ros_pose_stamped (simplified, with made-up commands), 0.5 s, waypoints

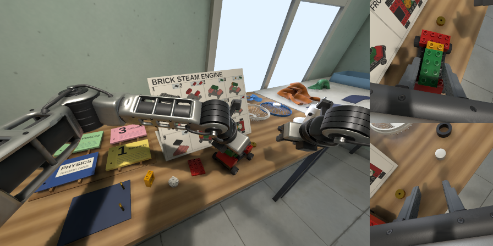R 501 -318 826, 63 -14 -77, -21 -98 0, 41. L 446 -118 827, 43 -44 -79, -72 -69 0, 41. Base. Camera 128 10 1131, 82 9 -57, 11 -99 0
right_pose: {position: {x: 0.5013, y: -0.3176, z: 0.8262}, orientation: {x: 0.935, y: -0.098, z: 0.340, w: 0.038}}
right_gripper: {position: 0.0408}
left_pose: {position: {x: 0.4460, y: -0.1182, z: 0.8266}, orientation: {x: 0.870, y: -0.370, z: 0.300, w: 0.128}}
left_gripper: {position: 0.0410}
base: {forward: 0.0000, left: 0.0000, turn_left: 0.000}

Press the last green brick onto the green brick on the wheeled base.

right_pose: {position: {x: 0.5014, y: -0.3174, z: 0.8264}, orientation: {x: 0.935, y: -0.098, z: 0.340, w: 0.038}}
left_pose: {position: {x: 0.4480, y: -0.1180, z: 0.8237}, orientation: {x: 0.870, y: -0.370, z: 0.299, w: 0.127}}
left_gripper: {position: 0.0200}
